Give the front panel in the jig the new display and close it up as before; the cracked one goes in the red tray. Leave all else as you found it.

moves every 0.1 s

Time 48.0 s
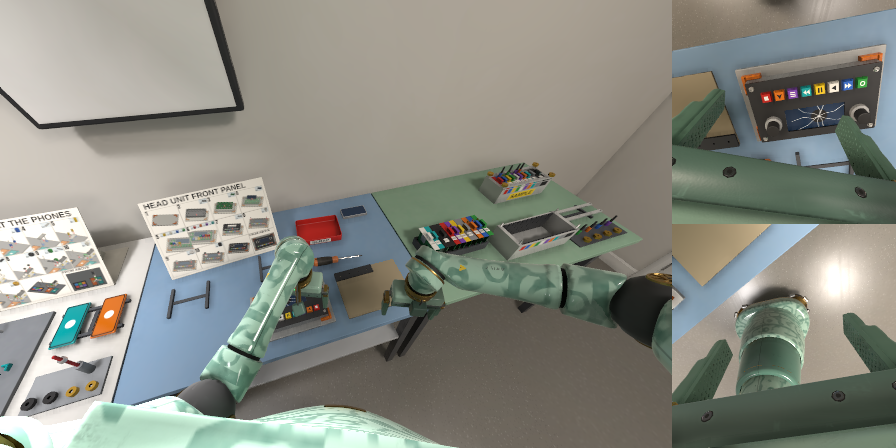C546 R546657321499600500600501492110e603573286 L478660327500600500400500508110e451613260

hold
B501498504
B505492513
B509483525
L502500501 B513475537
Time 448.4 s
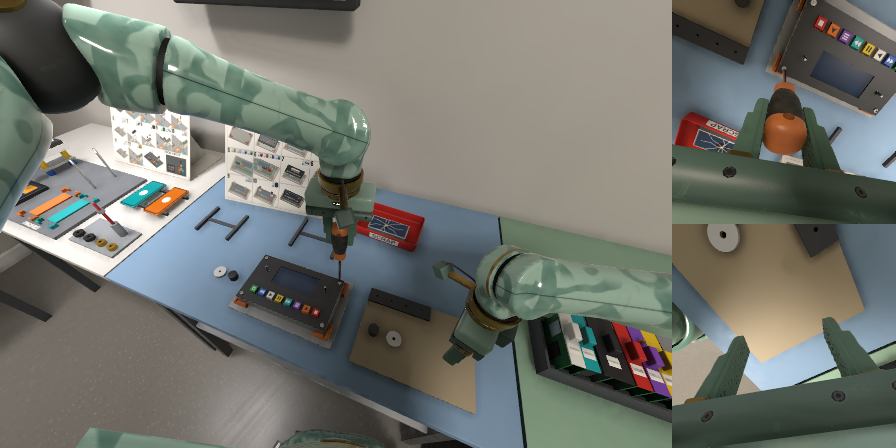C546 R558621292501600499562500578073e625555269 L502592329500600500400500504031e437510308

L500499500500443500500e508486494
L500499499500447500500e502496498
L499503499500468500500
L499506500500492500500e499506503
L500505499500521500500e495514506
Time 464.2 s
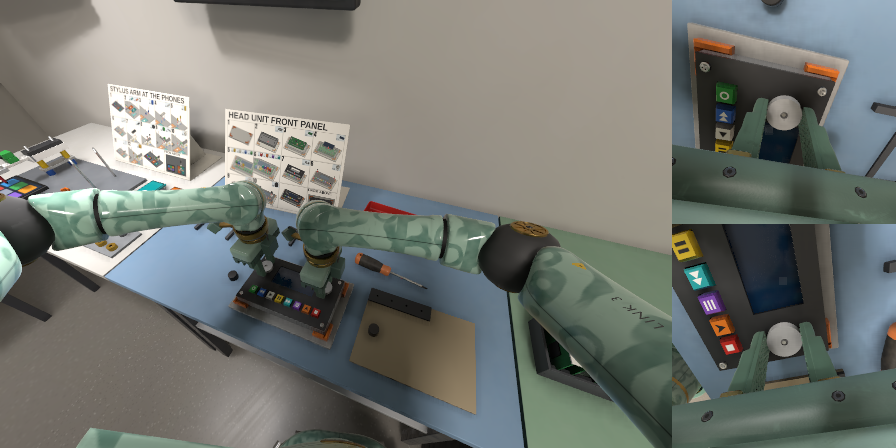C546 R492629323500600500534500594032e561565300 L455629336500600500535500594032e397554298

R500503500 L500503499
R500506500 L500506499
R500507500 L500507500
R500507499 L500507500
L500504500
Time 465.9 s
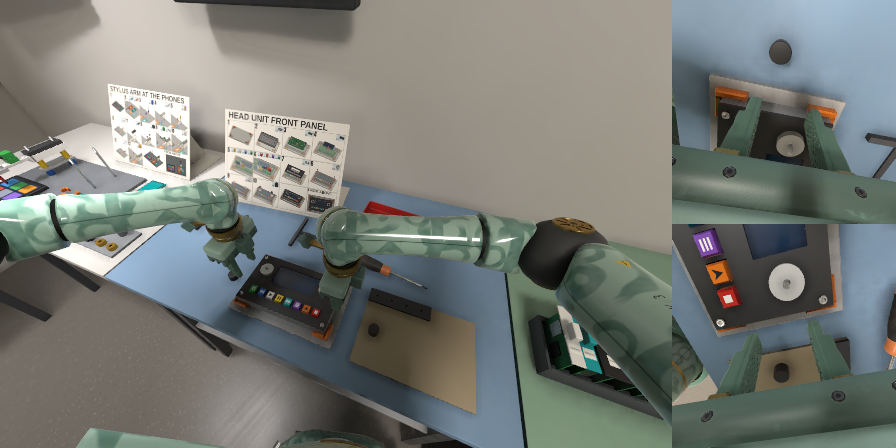C546 R505626314500600501534499594046e576563299 L439629336500600500535500594044e387553290

R543508467 L468509500
R541508469e541506483 L489502500
R526505480e525506488
R509502493499500499497
R501500499499500499497
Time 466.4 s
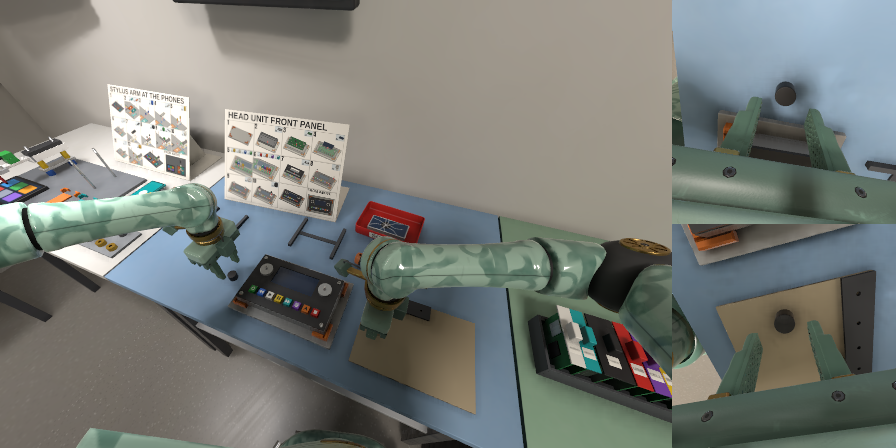C546 R520629303500600501534499594043e592565294 L431631336500600500535500594044e383553286

R500500499
hold
hold
hold
hold
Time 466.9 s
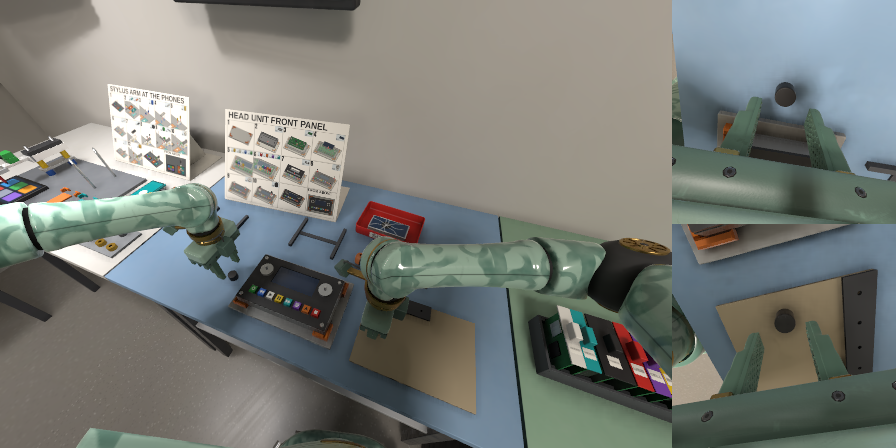C546 R521629303500600500534500594043e592565294 L431631336500600500535500594044e383553286

R500512501 L499512500
R500524501 L499524501
R500526501 L500526501
R499520500 L500520500
R500512499 L500511499
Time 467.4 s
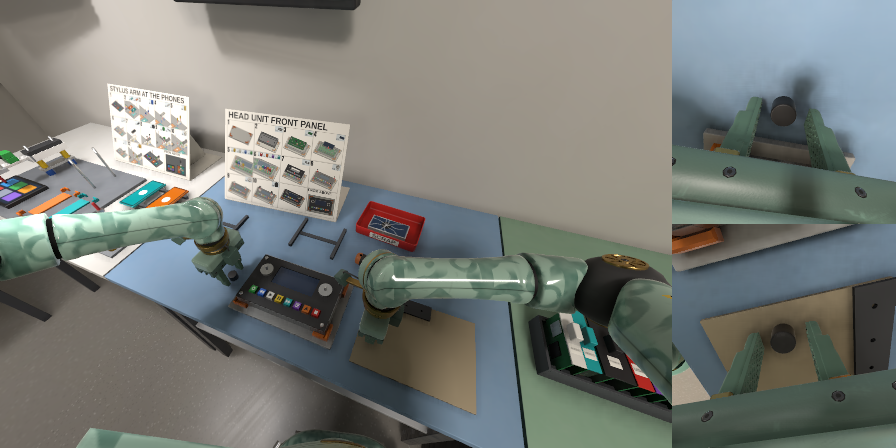C546 R520639303500600500534500594043e591572291 L431641336500600500535500594044e386557287

L500503499
hold
hold
R500500500500500500460 L500500500500500500460
R500499500500500500460 L500500500500500500460
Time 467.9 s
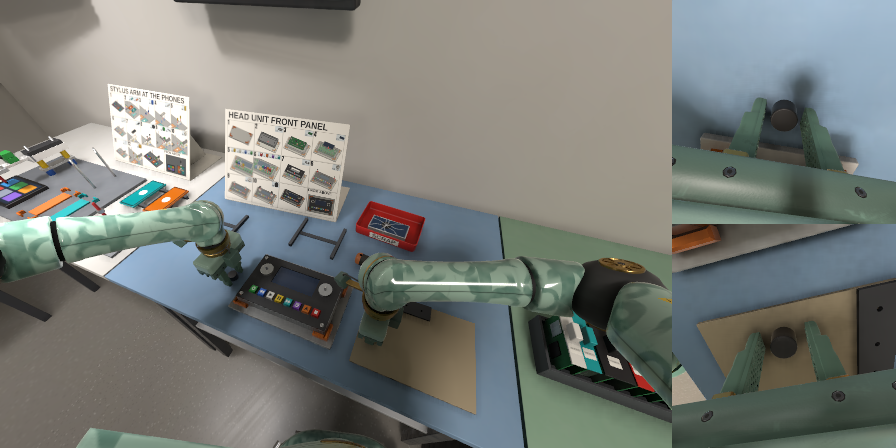C546 R521641303500600500534500594026e591572291 L431643337500600500535500594024e386558287

R500499499500500500460 L500499499500500500465
hold
hold
L500500500
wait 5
R500482500 L500480500
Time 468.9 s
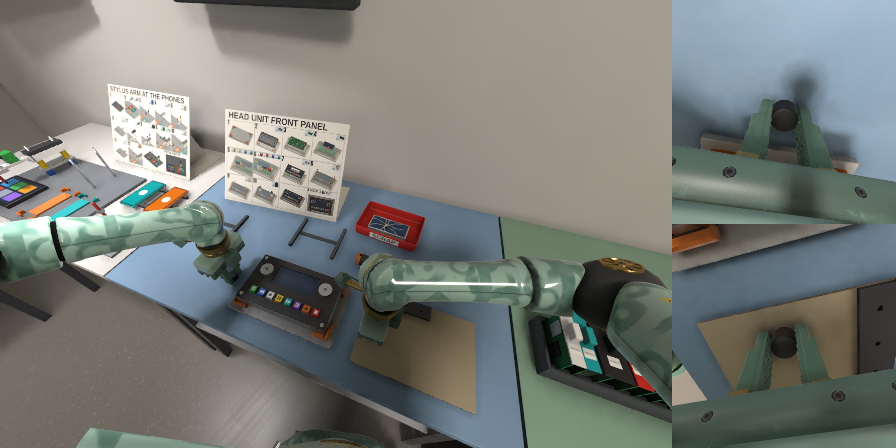C546 R521640303500600500534500594023e591572291 L431643336500600500535500594023e386558287

R499464500 L501460500
R497458502 L503455499
R494462504 L508459498
R486471510 L518468498
R477478517 L529476498
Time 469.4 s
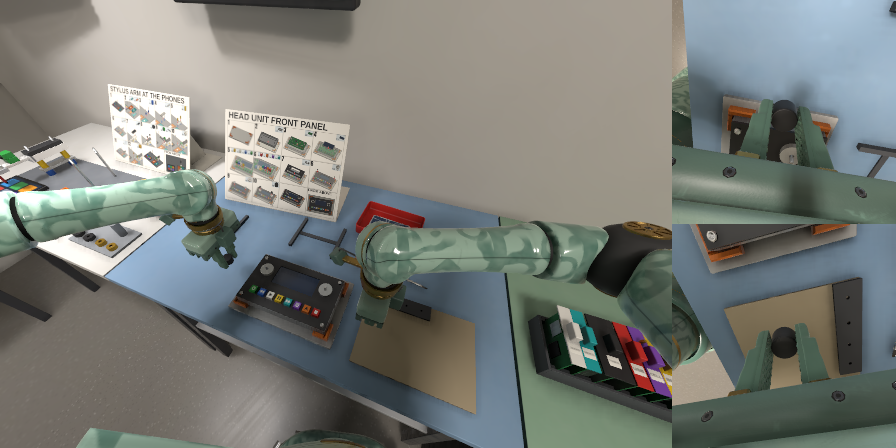C546 R517622305500600500534500594023e589560297 L435622336500600500535500594023e384549287

R469486523 L542487498e522493522
R462492528 L550495497
R458497530 L540502497
R458500529e455506505 L523507498
R470504520 L510509499
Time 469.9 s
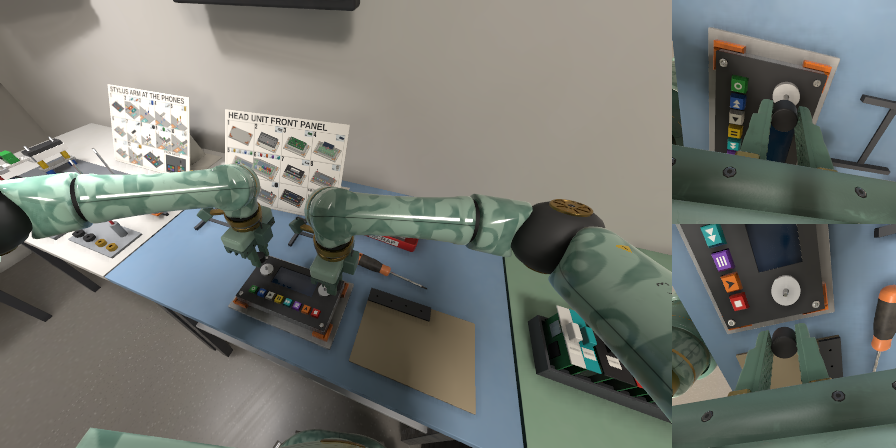C546 R496618319501600499534501594023e566558302 L455620336499600500535500594023e395549298

R486509510 L503507499
R496509504 L501504499
R500507500
R500504499
hold
